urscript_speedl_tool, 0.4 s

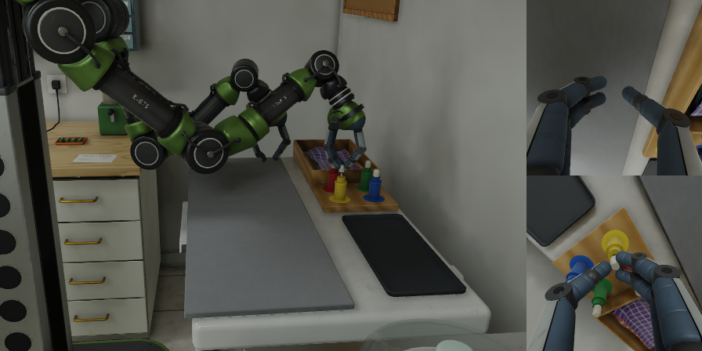R 206 396 1212, 0 100 -2, -92 1 40, 4, tips 0 -12 145, 12 10 147, -12 8 146. L 26 433 1380, 0 100 0, 99 0 13, 19, tips 0 18 145, 12 -17 146, -12 -17 146. Base. Camera 513, 1 34 94, 100 -2 0

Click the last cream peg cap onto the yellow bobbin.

speedl(in_tool([0.003, -0.005, 0.005, 0.00, 0.00, 0.00]), a=5) # right
rq_move(255) # right
set_thumb([0.000, 0.000, 0.000]) # right
set_index([0.000, 0.000, 0.000]) # right
set_middle([0.000, 0.000, 0.000]) # right
speedl(in_tool([0.000, 0.000, 0.000, 0.00, 0.00, 0.00]), a=5) # left
rq_move(216) # left
set_thumb([0.000, 0.000, 0.000]) # left
set_index([0.000, 0.000, 0.000]) # left
set_middle([0.000, 0.000, 0.000]) # left
set_base([0.000, 0.000, 0.000])
